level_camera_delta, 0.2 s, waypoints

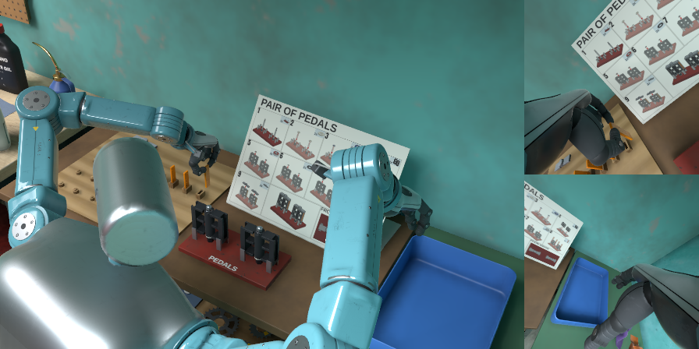R 220 706 757, 0 100 0, 83 0 56, 96, tips 15 -12 123, 21 106 124, 4 106 125. L -131 942 1260, 2 100 4, -53 4 -85, 4, tips 18 -32 106, 19 -59 108, 7 -44 66. Base. Camera 1067, 1 60 80, 100 -1 0

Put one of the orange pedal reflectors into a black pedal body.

R500500500t500500500 L531486457500500500496t500498498i501503498m500500499
